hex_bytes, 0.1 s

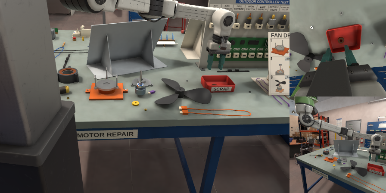R 352 485 1125, 1 100 0, 99 -1 12, 44. Base. Camera 1479, 2 51 86, 100 -4 0

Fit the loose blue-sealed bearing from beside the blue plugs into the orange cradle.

8397247247FC8027E388D800800800
